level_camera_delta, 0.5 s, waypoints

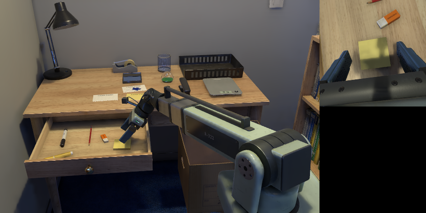R -170 761 1215, -62 78 -3, -4 0 100, 94. Camera 1479, -1 46 89, 100 1 0

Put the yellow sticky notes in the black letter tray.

R487542499500502500500
